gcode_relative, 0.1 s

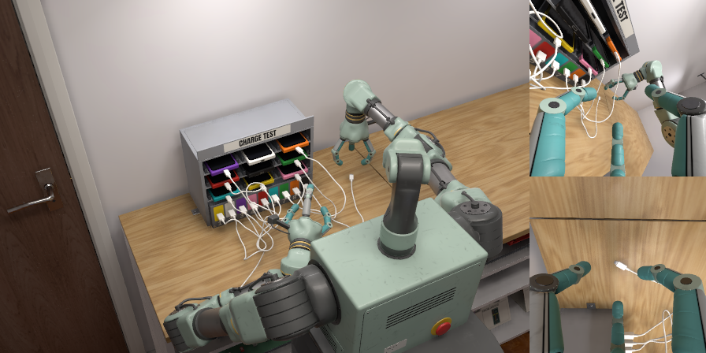R 651 -312 80, 0 0 -100, -87 49 0, 73, tips 0 -51 147, 34 20 142, -37 21 145. L 435 -46 181, 82 -58 -1, 1 -1 100, 74, tips 0 52 147, 37 -21 147, -35 -21 147. Base. Camera -544 495 1253, 69 -30 -66, -42 -91 -3

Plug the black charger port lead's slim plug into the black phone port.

T1 G91 G1 X-0.2 Y0.3 Z-2.6 A0.0 B0.0 C0.0 S58.5
T1 M100 (thumb) 0.0 4.7 -2.8
T2 G91 G1 X0.0 Y0.0 Z0.0 A0.0 B0.0 C0.0 S55.2
T2 M100 (thumb) 0.0 -3.9 0.0
T2 M100 (index) -2.9 1.2 0.0
